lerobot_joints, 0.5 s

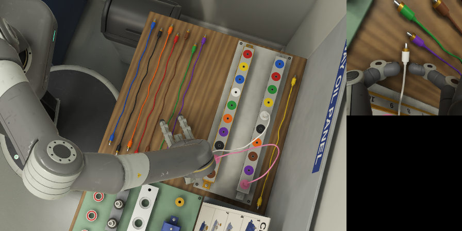R joints 55 70 47 94 142 -63 100, 553 -174 -2, -14 12 -98, -36 92 16, 14, tips 0 -20 157, 30 123 158, 0 18 160, -30 125 157. Torso joints 872. Base. Camera 543 -364 1408, -2 23 -97, 99 10 0
{"j1.pos": 55.3, "j2.pos": 69.8, "j3.pos": 47.2, "j4.pos": 94.5, "j5.pos": 142.1, "j6.pos": -63.1, "j7.pos": 100.3, "grip.pos": 9, "thumb_x.pos": 0.0, "thumb_y.pos": -19.5, "thumb_z.pos": 156.7, "index_x.pos": 30.3, "index_y.pos": 123.5, "index_z.pos": 158.2, "middle_x.pos": 0.0, "middle_y.pos": 18.0, "middle_z.pos": 160.1, "ring_x.pos": -30.3, "ring_y.pos": 124.9, "ring_z.pos": 156.8, "t1.pos": 872.2, "forward.pos": 0.0, "left.pos": 0.0, "turn_left.pos": 0.0}

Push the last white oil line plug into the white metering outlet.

{"j1.pos": 55.4, "j2.pos": 70.1, "j3.pos": 47.1, "j4.pos": 94.4, "j5.pos": 142.2, "j6.pos": -63.0, "j7.pos": 100.2, "grip.pos": 1, "thumb_x.pos": 0.0, "thumb_y.pos": -14.4, "thumb_z.pos": 157.7, "index_x.pos": 30.3, "index_y.pos": 125.0, "index_z.pos": 157.1, "middle_x.pos": 0.0, "middle_y.pos": 9.3, "middle_z.pos": 160.2, "ring_x.pos": -30.3, "ring_y.pos": 124.6, "ring_z.pos": 156.8, "t1.pos": 871.9, "forward.pos": 0.0, "left.pos": 0.0, "turn_left.pos": 0.0}
